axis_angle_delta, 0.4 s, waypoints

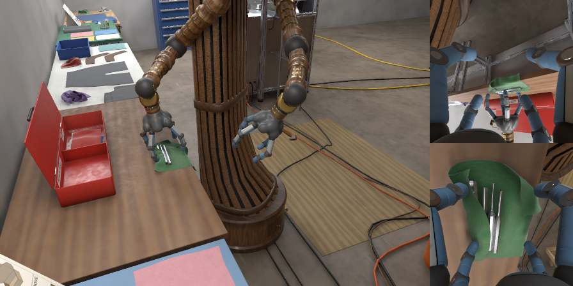R -115 -559 885, 11 13 -99, 99 11 12, 149, tips 0 -85 179, 84 0 179, 0 84 179, -84 1 179. L 241 -474 932, -56 -12 -82, 71 -57 -40, 119, tips 0 70 179, 70 0 179, 0 -69 179, -69 0 179. Base. Camera 654 -1505 1599, -42 75 -51, 88 47 -3

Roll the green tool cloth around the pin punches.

right position: 0.4 0.3 0.3; rotation: 0.42 -0.25 -0.87 0.8; gripper: 14.9; thumb: 0.0 0.0 0.0; index: 0.0 0.0 0.0; middle: 0.0 0.0 0.0; ring: 0.1 0.1 0.0
left position: 0.0 0.0 0.0; gripper: 11.9; thumb: 0.0 0.0 0.0; index: 0.0 0.0 0.0; middle: 0.0 0.0 0.0; ring: 0.0 0.0 0.0
base: 0.0 0.0 0.0
